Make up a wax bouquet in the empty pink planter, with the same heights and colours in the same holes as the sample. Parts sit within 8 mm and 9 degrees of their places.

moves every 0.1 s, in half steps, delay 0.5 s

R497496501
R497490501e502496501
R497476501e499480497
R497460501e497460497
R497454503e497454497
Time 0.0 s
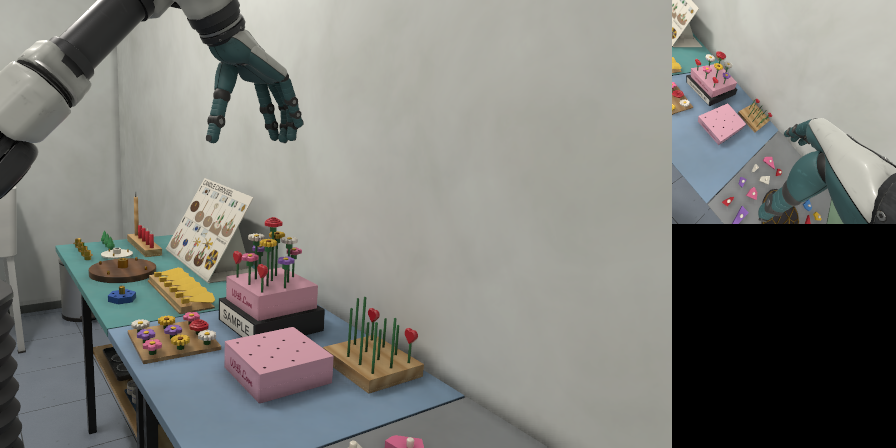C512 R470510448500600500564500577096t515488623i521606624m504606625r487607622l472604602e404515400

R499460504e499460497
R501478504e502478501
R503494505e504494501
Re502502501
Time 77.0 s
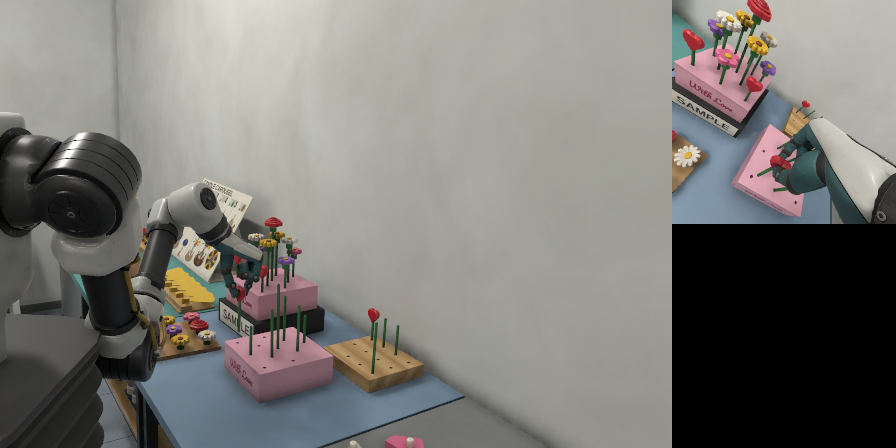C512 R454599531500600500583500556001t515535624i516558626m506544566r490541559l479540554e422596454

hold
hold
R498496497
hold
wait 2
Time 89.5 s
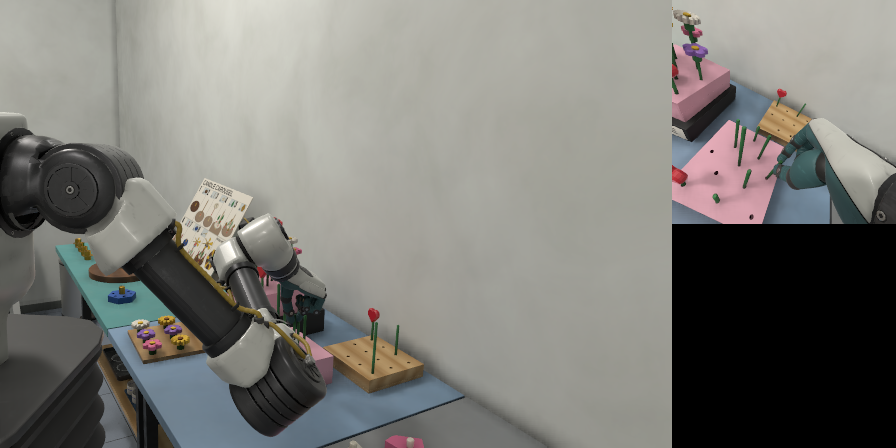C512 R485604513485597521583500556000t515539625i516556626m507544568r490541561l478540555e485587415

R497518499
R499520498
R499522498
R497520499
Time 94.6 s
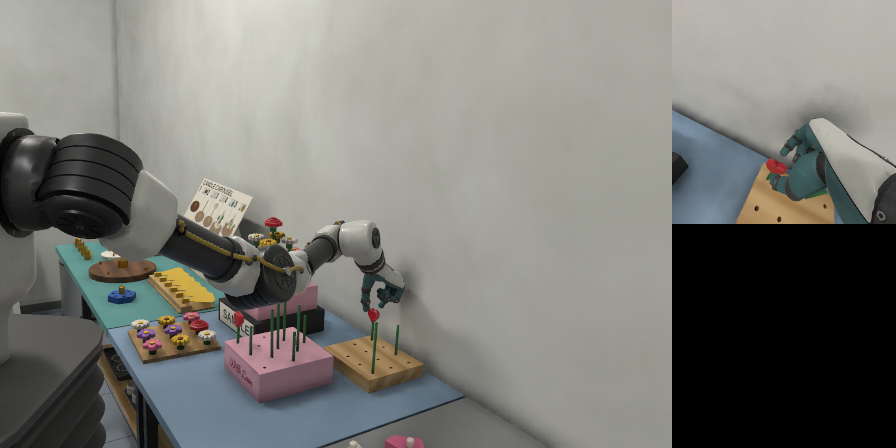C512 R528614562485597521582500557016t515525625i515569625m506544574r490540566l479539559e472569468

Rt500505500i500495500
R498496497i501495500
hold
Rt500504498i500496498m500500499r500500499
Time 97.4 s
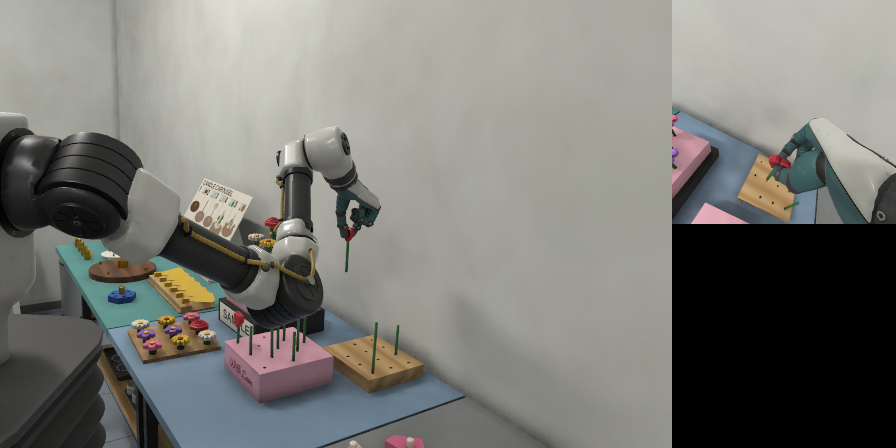C512 R508566541486597522583499556001t515536624i516559625m507544567r490541559l479540554e483570457

R422538428498500501500
R427550432
R439568446
R452584461
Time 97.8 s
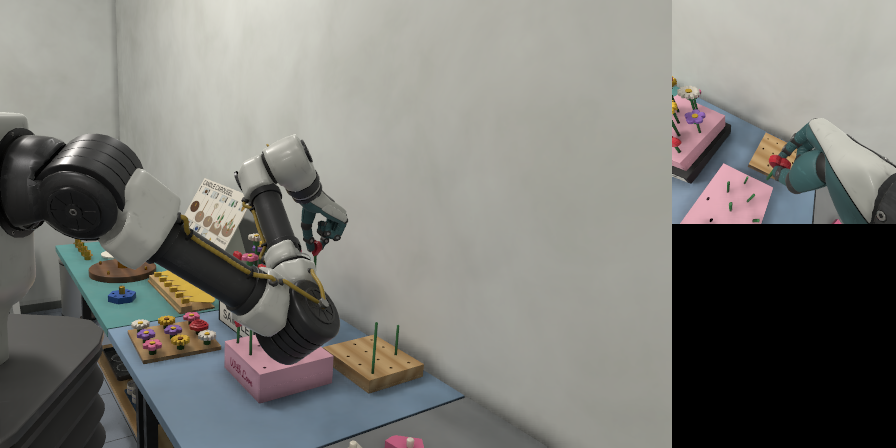C512 R492570525486597522583499556001t515536624i516559625m507544567r490541559l479540554e489575440

R469592477498502501500
R485586491498502501500
R494566499
R498542501
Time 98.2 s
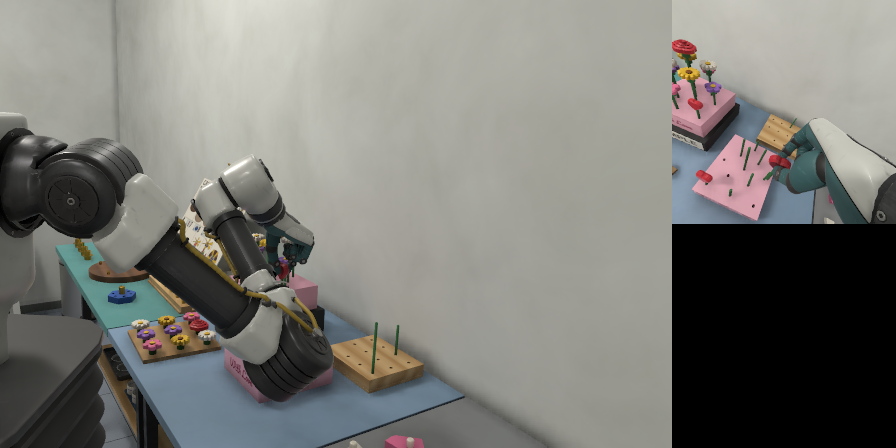C512 R476582508486597522583499556001t515536624i516559625m507544567r490541559l479540554e483587425

R498520501
hold
hold
hold
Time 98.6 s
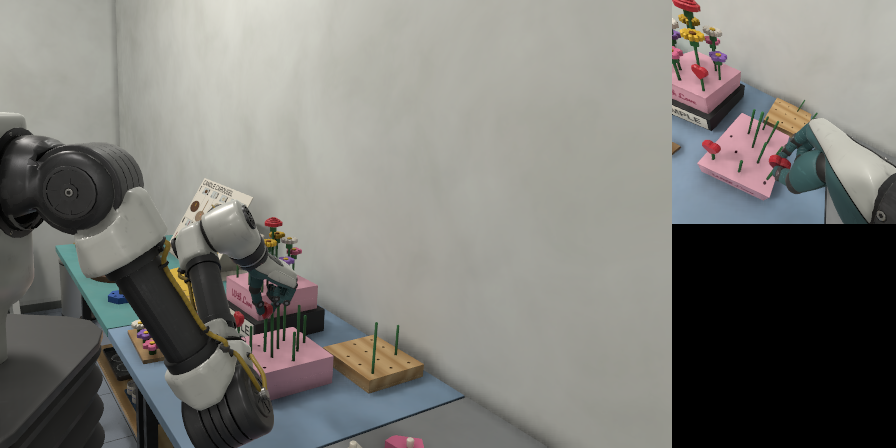C512 R472598505486597521583500555001t515536624i516559625m507544567r490541559l479540554e470597417

hold
hold
R497498502
hold
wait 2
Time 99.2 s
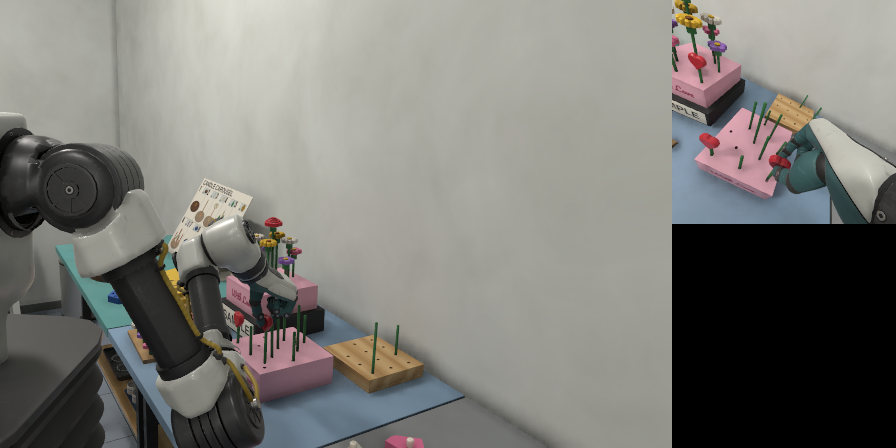C512 R472603505486597521583500555001t515536624i516559625m507544567r490541559l479540554e467599413

R499502498
R498504497
R498502497
hold
hold
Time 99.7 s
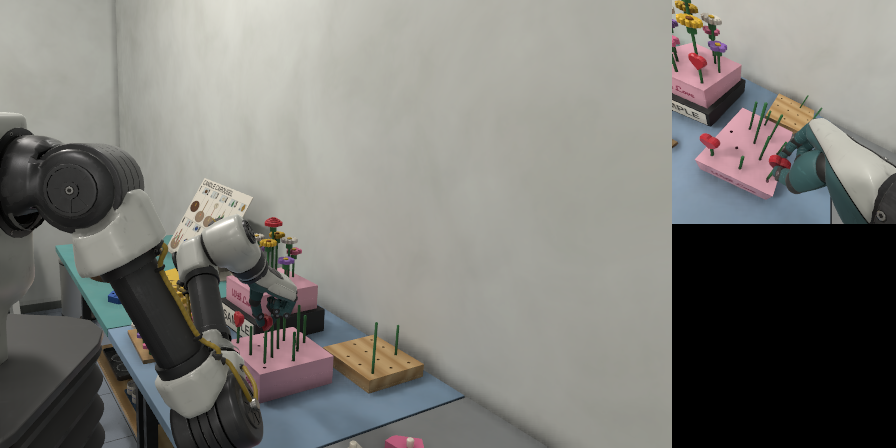C512 R472603506486597521583500555001t515536624i516559625m507544567r490541559l479540554e467599414

hold
R497504502t502506498r500501500
R496512500
R496516498500502500500
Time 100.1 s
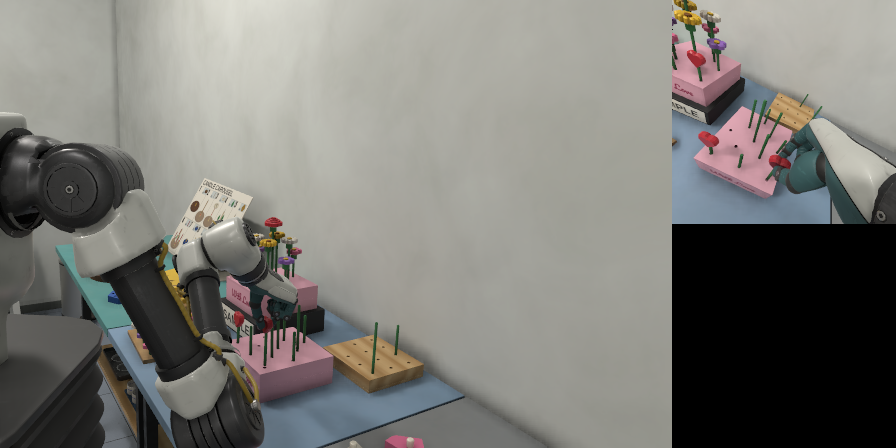C512 R472604505486597521583500555001t515536624i516559625m507544567r490541559l479540554e467599412

R498518497500504500500
R497520495500504500500
R495524496500504500500
R496520498502506499500
R497514499
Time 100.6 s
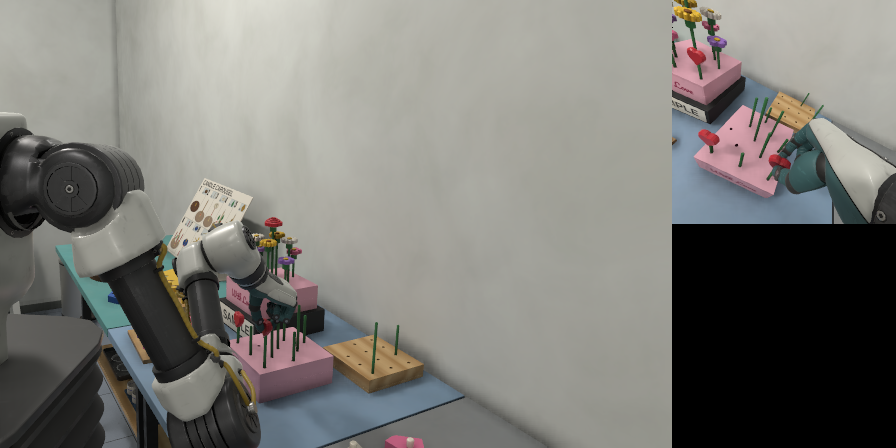C512 R472606505485597521583500555001t516536624i516559625m507544567r490542559l479540554e466599412

R497508499500502500500
hold
hold
R498496501
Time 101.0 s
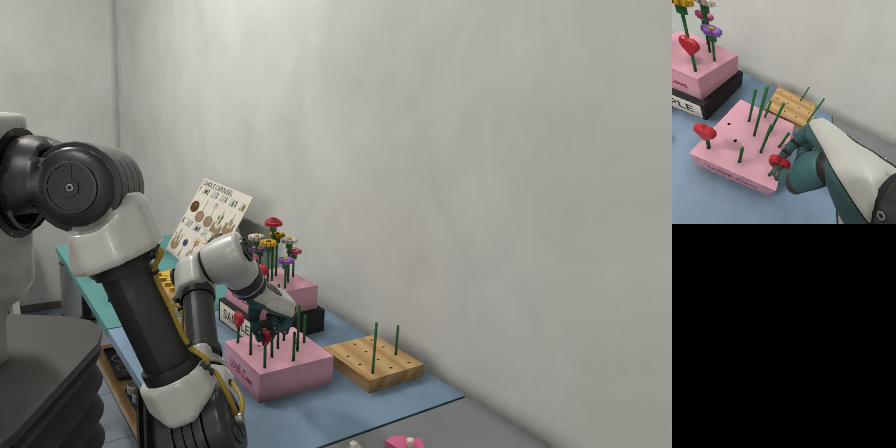C512 R472611504486596522585500552001t516536624i516559625m507544567r490542559l479540554e461602409

Rt500505499i500495499
Rt500502500i500498500
Rt500499500i500501500
Rt500497500i500503500
Rt501495500i500505500
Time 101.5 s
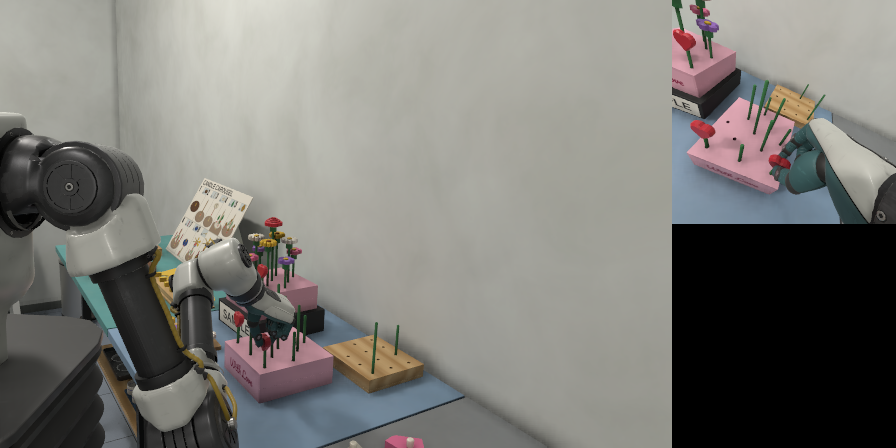C512 R472613504486596523586500551001t516536624i516559625m507544567r490542559l479540554e460602408

Rt500491500i499509500m500499503r500500502l500500502
Ri499507500m500499505
Rt499495500m500500505
Rm500500504r500500502l500500502
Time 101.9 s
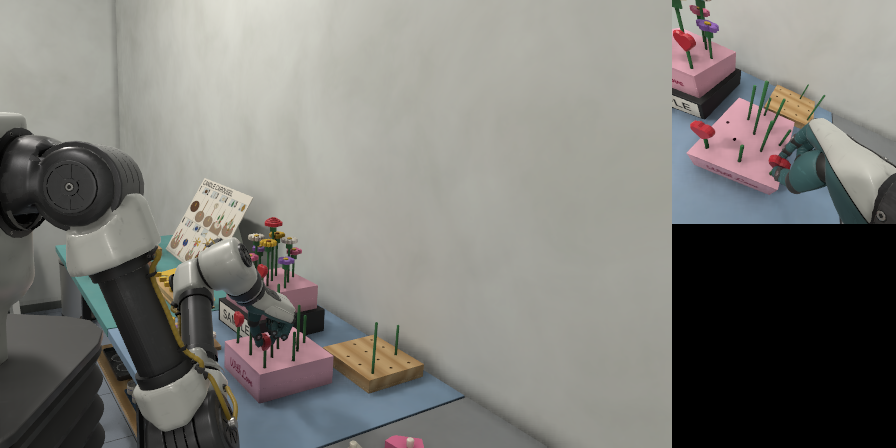C512 R472612504486596523586500551002t516535625i516559626m507544566r490542559l479540554e460602408

Rt499500500
R497494499m500500502r500500502l500500502
R497482499r500500502
R498468501t500505500i500494500r500499503l501499502
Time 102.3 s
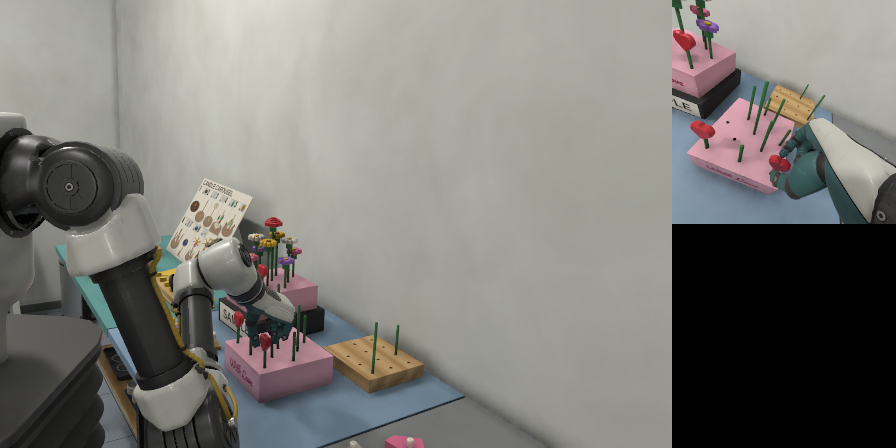C512 R472612504486596523586500551015t516526625i515568626m507543570r490542561l478540555e460602408

R506460506499500498500t500505499i500494499r500499502
R518458514498496497500t500504500i500495500r500499502
R543464528494488494500t500504499i500496499r500499500
R565472540491480489500t500501500i500499500r500500501
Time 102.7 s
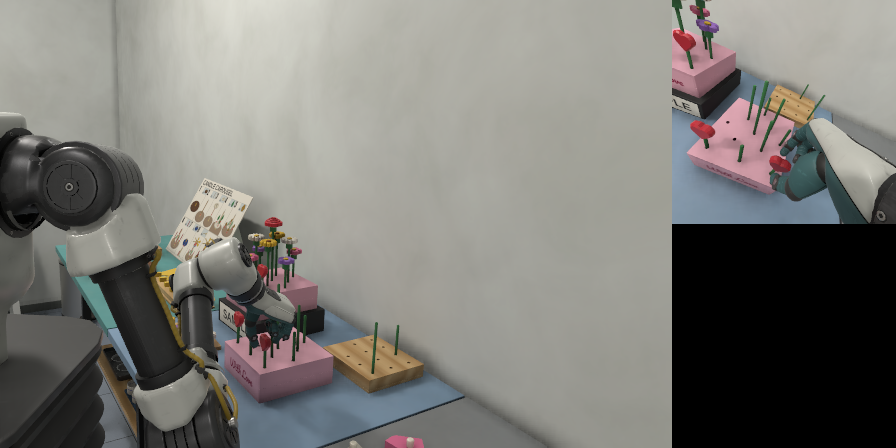C512 R472612504486596523586500551016t515525625i515569626m507543573r490541563l478540557e461602409

R576482547489474486500
R581486551489470483500i500501500
R579490552488468481500
R578494550488468481500
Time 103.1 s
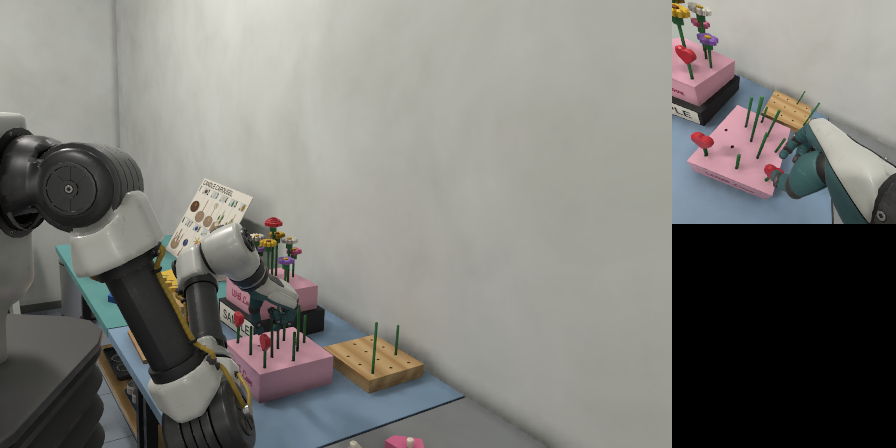C512 R474605505487597522585499552009t515530624i515563625m507543574r490540566l479539559e467599412

R579496552488468481500
R579496552488468481500
R581498551488468481500
R581500551488468481500
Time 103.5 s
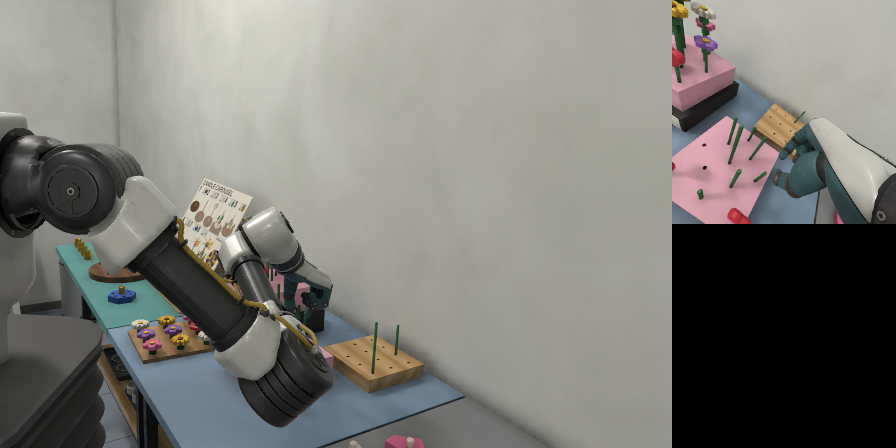C512 R491601515494599512574496567007t515531624i515562625m507543574r490540566l479539559e490582417

R580500549487468480500
R578500550487468480500
R577502549489472483500
R570504544493478488500
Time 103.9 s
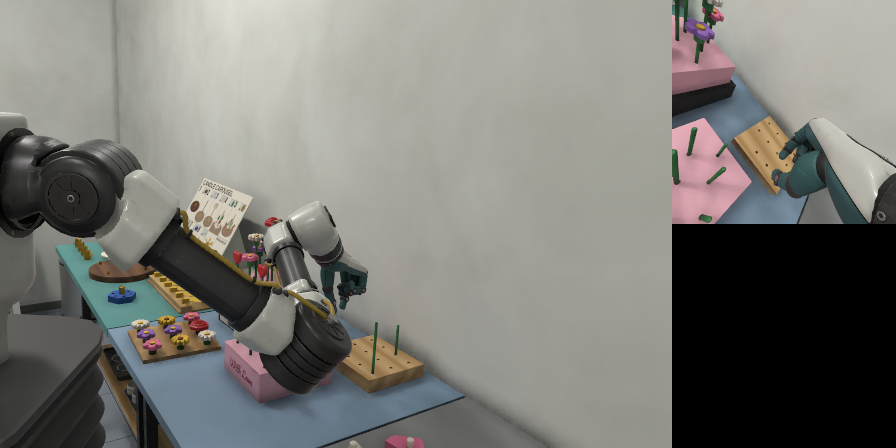C512 R509601525505600502556495583007t515531624i515562625m507544574r490540566l479539559e493577426

R549508531496486490500
R529508520
R510504508
hold
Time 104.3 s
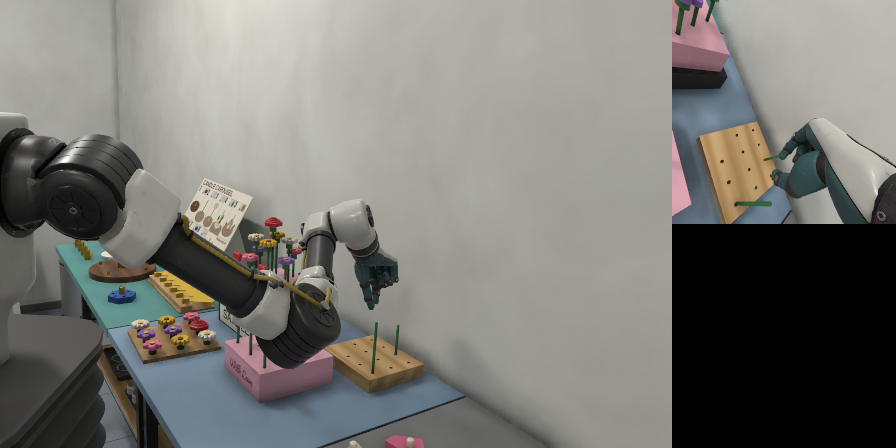C512 R528601536518598495534498594007t515531624i515562625m507544574r490540566l479539559e489575441

hold
hold
R497498499
R497504499
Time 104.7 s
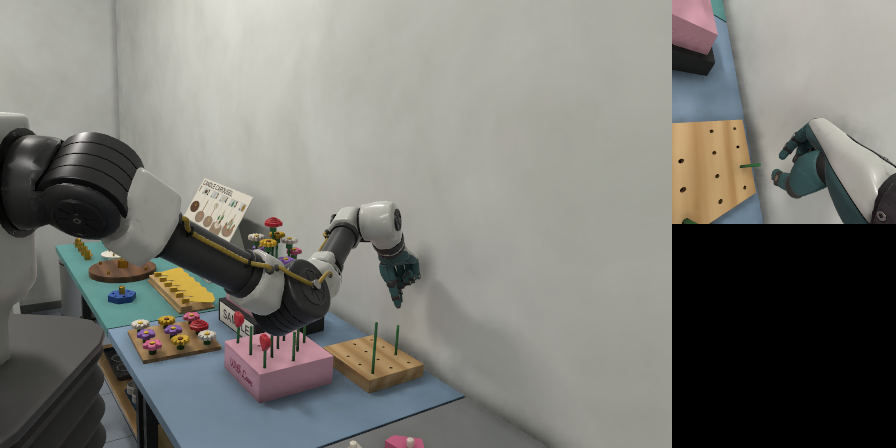C512 R540603543525597494524500597007t515531624i515562625m507544574r490540566l479539559e485570454

R497512499
R499526498
R499542498
R496546498
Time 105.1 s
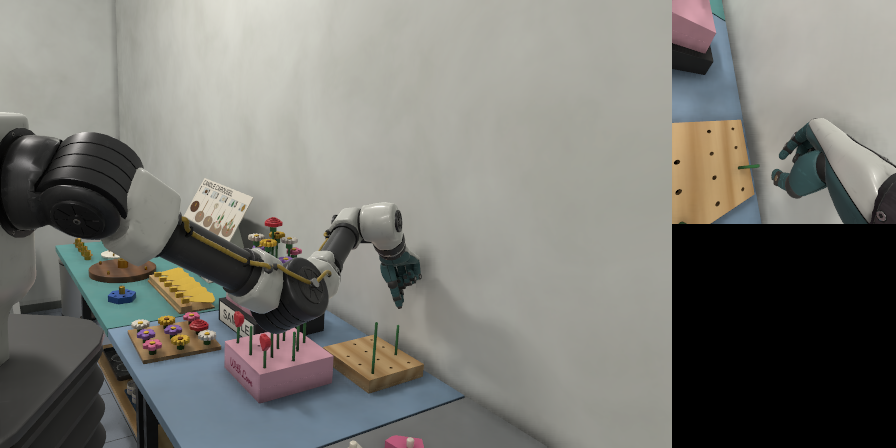C512 R540603543525597494524500597007t515531624i515562625m507544574r490540566l479539559e485570454

R496540498
R498530497t500504500i500496500
R498522497
R496514498t500504500i500496500
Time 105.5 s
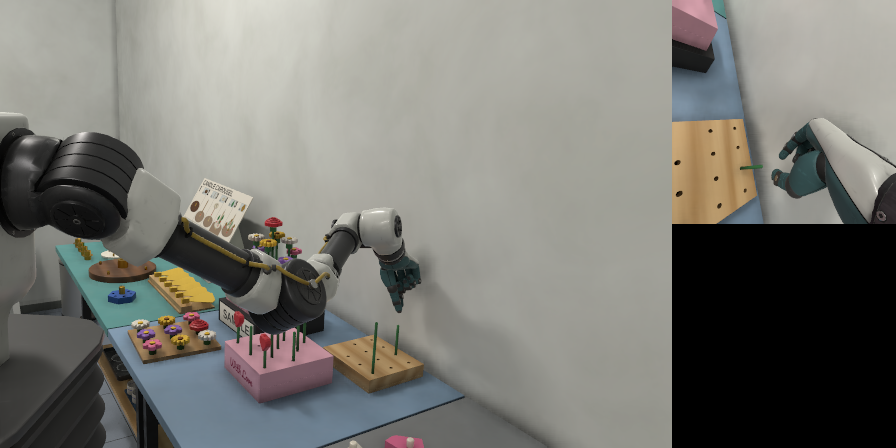C512 R540606544525597494524500597007t515531624i515562625m507544574r490540566l479539559e484571454

Rt500504500i501496500
Rt500503499i500497499r500500499
Rt500502500i500498500
Rt500503499i500497499m500500499
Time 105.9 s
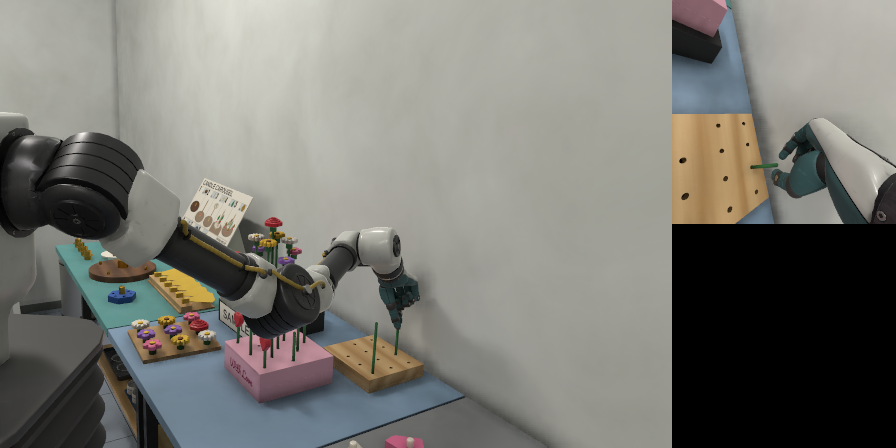C512 R540617544525597494524500597004t515533624i515561625m507544574r490540566l479539559e481574455

Rm500500497r500500497l500500498
hold
Rm500500497r500500497l500500497
Rm500500497r500501498
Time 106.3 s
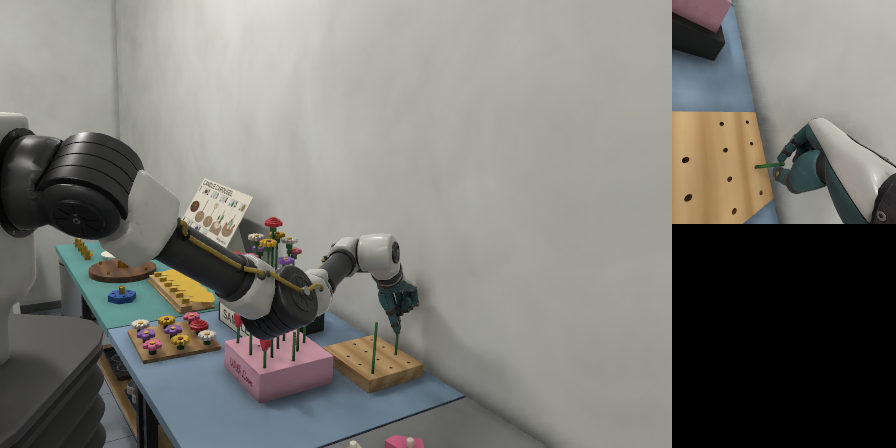C512 R540618544525597494524500597000t515537624i516557625m507544574r490540566l479539559e481574455

Rr500501498l500501498
hold
R500494496
hold
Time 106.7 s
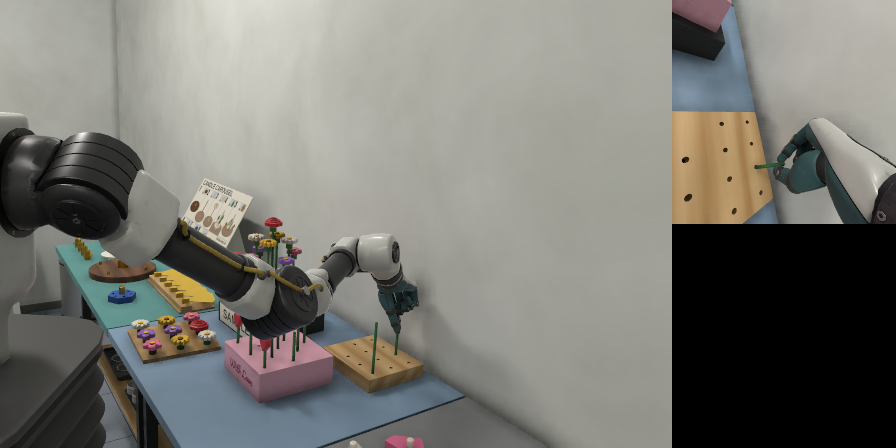C512 R540618544525597494524500597000t515537624i516556625m507544572r490540564l479539558e481574455

hold
hold
R496480498
R496466498
R495454496
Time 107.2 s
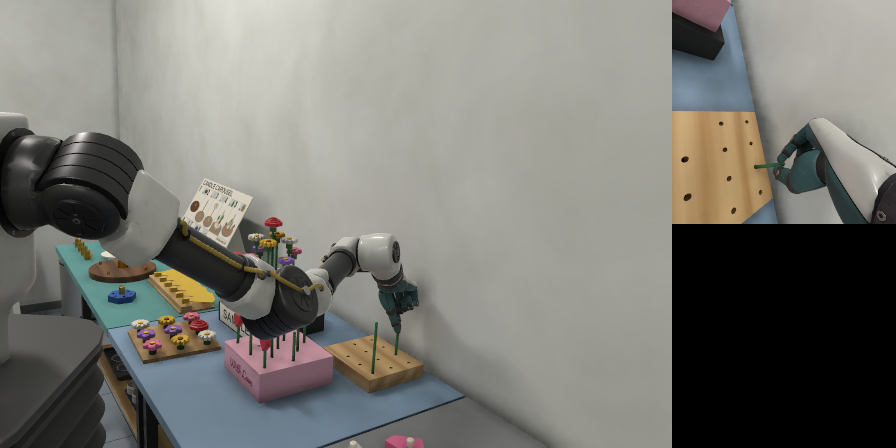C512 R541618543525597494524500597000t515537624i516556625m507544569r490541561l478540555e481574455

R489450497500498500500
R469446503500492500500
R443446510500486500500
R418452520498478501500
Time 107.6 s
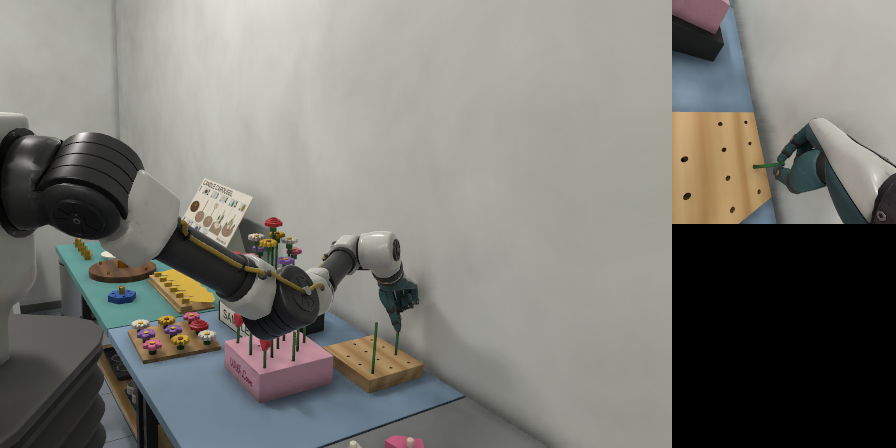C512 R540616544525597494524500597000t515537624i516556625m507544569r490541561l478540555e481574455

R406456530498472501500
R402460535500468500500
R400464532500466500500
R399466523500466500500
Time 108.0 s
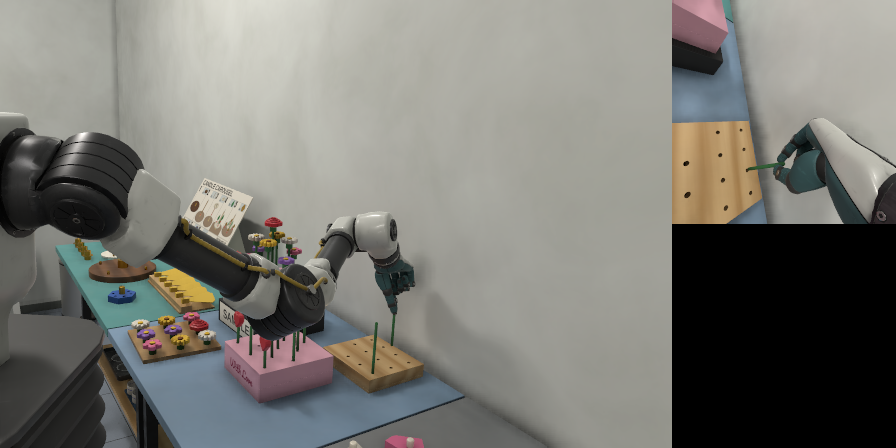C512 R536606544526597495520500598000t515537624i516556625m507544569r490541561l478540555e483573453

R396466510501466502500
R396466492501466502500
R397468474498466501500
R400476461498466501500
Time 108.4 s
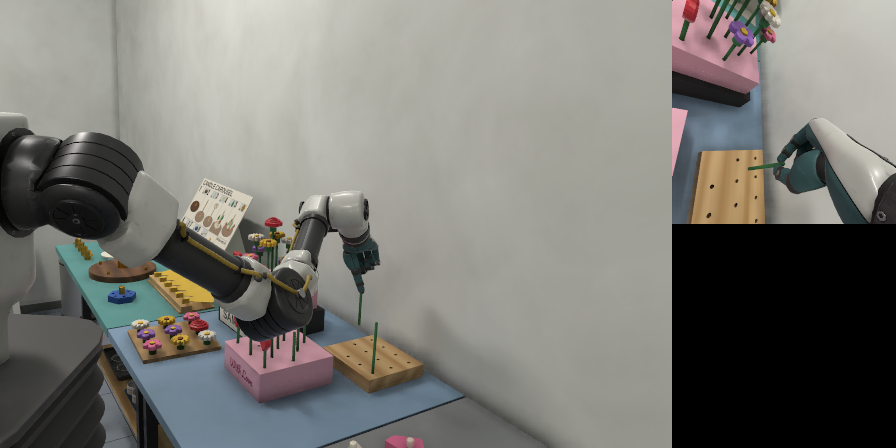C512 R516598551526596500499500600000t515537624i516556625m507544569r490541561l478540555e479575456

R402484455500466500500
R409502455500470500500
R417520457499472503500
R439544467499480503500
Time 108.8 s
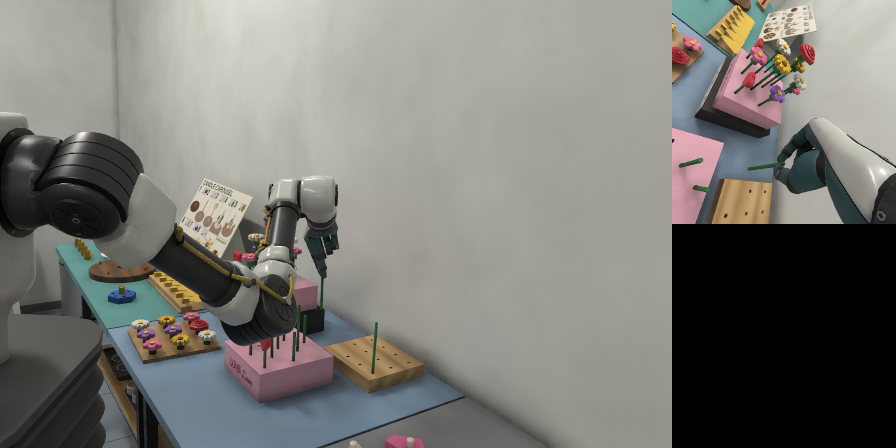C512 R491590552525596508470500596000t515537624i516556625m507544569r490541561l478540555e472580457

R461556479498488501500
R482550490498494501500
R493534497
R498518497
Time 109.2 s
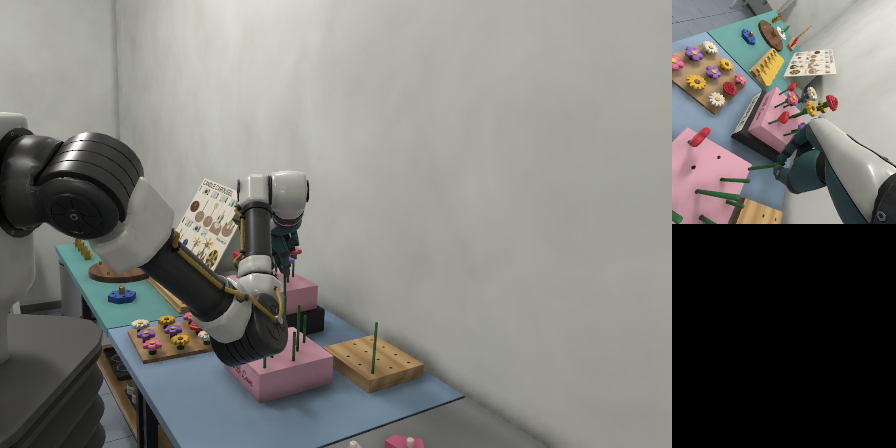C512 R474590544524596513451500587000t515538624i516556625m507544569r490541561l478540555e470585452

hold
hold
hold
R496500500
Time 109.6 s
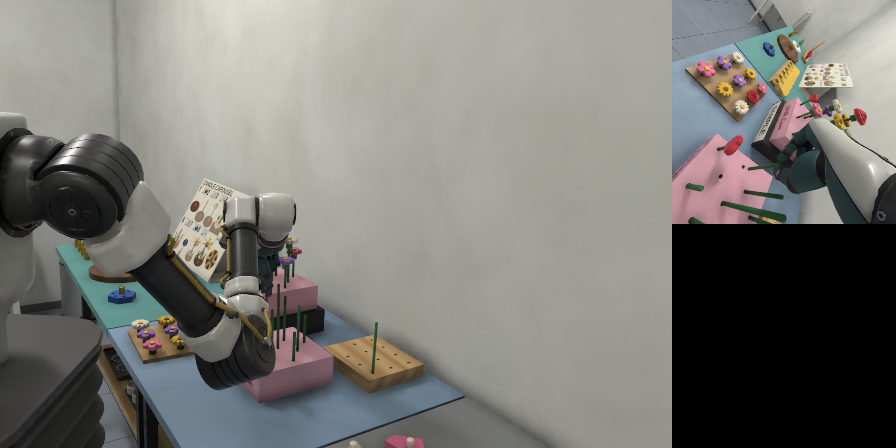C512 R467601540522597514444500583000t515538624i516556625m507544569r490541561l478540555e467591446

R494502501
R493502500
R494500499
hold
R497496499
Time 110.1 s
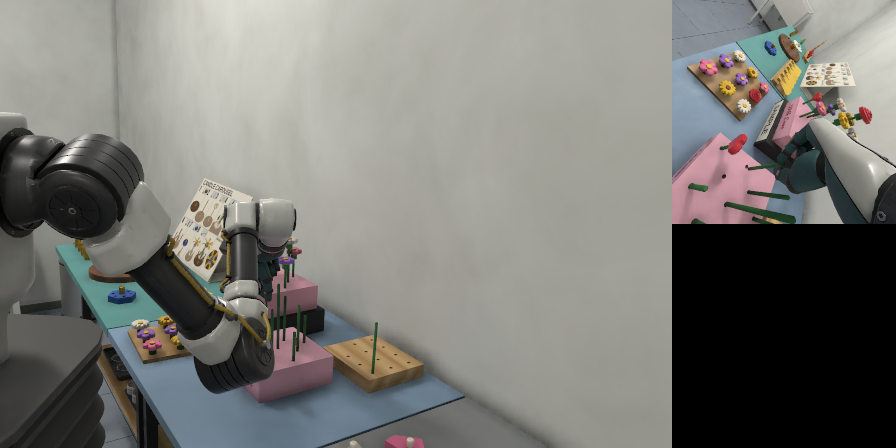C512 R467602540521597514444500583000t515538624i516556625m507544569r490541561l478540555e467592445

hold
hold
R497504499
R497510499
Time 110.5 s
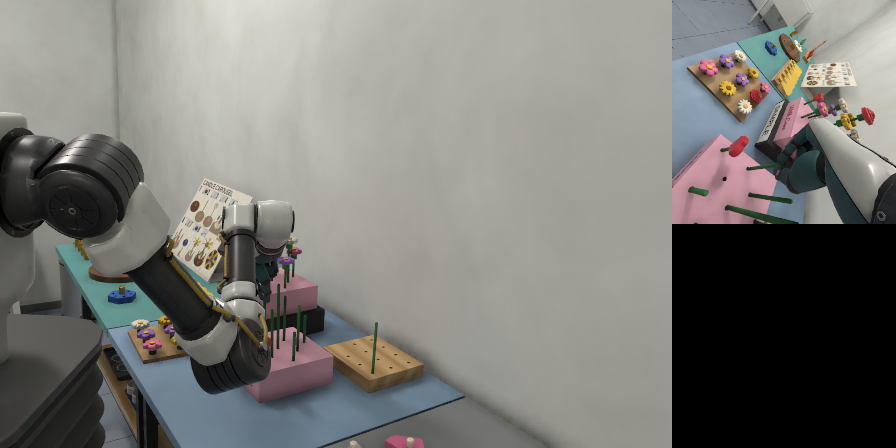C512 R466603540521597514444500583000t515538624i516556625m507544569r490541561l478540555e465592445

R499516498
R501516497
R501520494
R501522494
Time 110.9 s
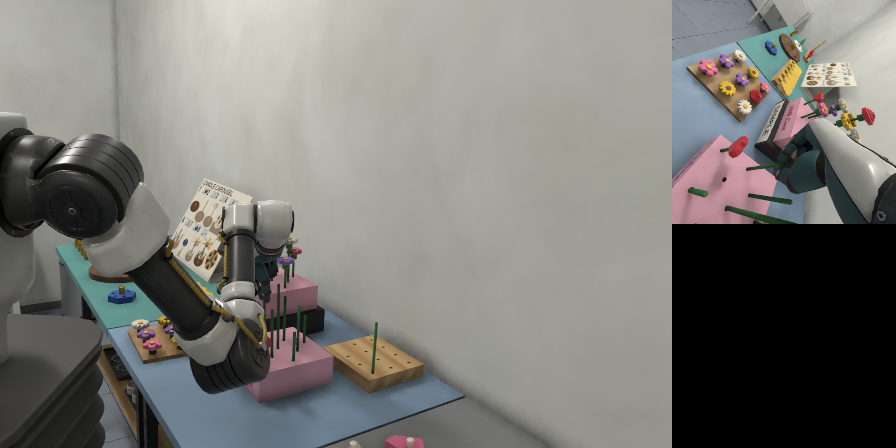C512 R466604541521597514444500583000t515538624i516556625m507544569r490541561l478540555e465592445

R501520497
R499514498
hold
hold
